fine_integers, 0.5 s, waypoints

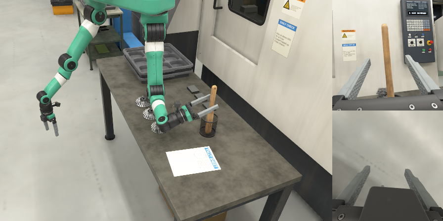R 352 -295 496, 0 0 -100, 0 -100 0, 80. L 45 570 908, -70 60 39, 66 75 2, 80. Base. Camera 1083 992 1627, -68 -44 -58, -57 82 4
35177,-29500,49597,31415,2,-1,8000,4526,56981,90785,-3983,-11220,-6454,8000,0,0,0

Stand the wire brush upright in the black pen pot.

35167,-29527,49603,31415,1,0,8000,7059,54881,91752,-3986,-11211,-6452,8000,-16,6,1
